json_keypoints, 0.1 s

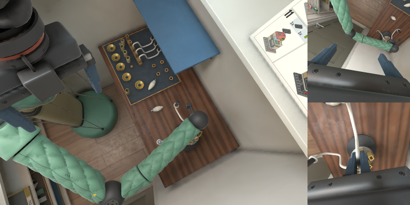R 830 -308 248, -1 5 -100, 92 39 1, 10. L 464 -316 933, -6 -28 -96, 83 51 -20, 110. Base. Camera 601 -400 1215, 5 24 -97, 99 -11 2
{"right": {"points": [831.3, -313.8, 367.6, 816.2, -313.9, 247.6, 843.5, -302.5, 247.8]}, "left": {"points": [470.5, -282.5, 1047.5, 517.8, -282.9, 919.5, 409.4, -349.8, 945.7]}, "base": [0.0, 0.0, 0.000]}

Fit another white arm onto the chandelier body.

{"right": {"points": [831.8, -314.1, 365.6, 821.1, -312.1, 245.7, 839.5, -304.4, 245.8]}, "left": {"points": [470.8, -282.5, 1047.4, 518.1, -283.0, 919.4, 409.7, -349.9, 945.7]}}
